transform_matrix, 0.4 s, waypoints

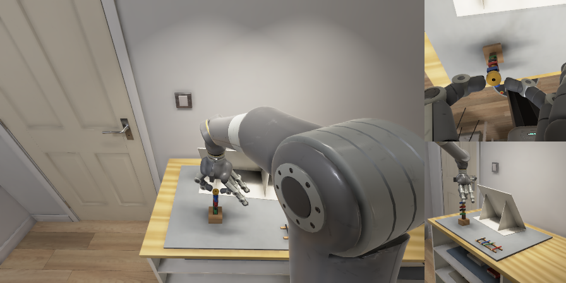R 476 224 1001, 0 -2 -100, -11 -99 2, 29, tips 0 -27 158, 30 115 165, 0 25 160, -30 115 164. Base. Camera 26 170 1574, 80 12 -59, 15 -99 0
matrix: 0.994 -0.109 -0.002 0.476 -0.109 -0.994 -0.018 0.224 0.000 0.018 -1.000 1.001; gripper: 0.029; thumb: 0.000 -0.027 0.158; index: 0.030 0.115 0.165; middle: 0.000 0.025 0.160; ring: -0.030 0.115 0.164
base: 0.000 0.000 0.000

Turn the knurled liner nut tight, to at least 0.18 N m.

matrix: 0.763 0.647 0.012 0.479 0.647 -0.762 -0.015 0.225 0.000 0.019 -1.000 1.001; index: 0.030 0.125 0.157; ring: -0.030 0.125 0.157
